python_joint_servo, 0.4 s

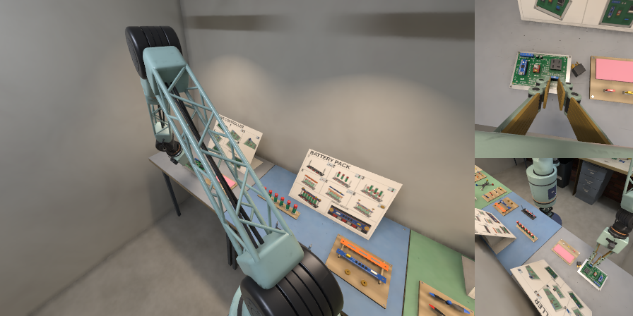R joints 15 54 100 114 -28 -42, 831 -356 55, 9 -46 -88, -99 1 -11, 18. Torso joints 191. Base. Camera 36 144 833, 51 -60 -62, -76 -65 0
arm.servo_j([0.254, 0.951, 1.752, 1.989, -0.484, -0.735])
arm.gripper.move(0.018)
torso.move(0.191)
base.move(0.000, 0.000, 0.000)

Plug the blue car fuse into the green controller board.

arm.servo_j([0.257, 0.958, 1.740, 2.033, -0.491, -0.788])
arm.gripper.move(0.000)
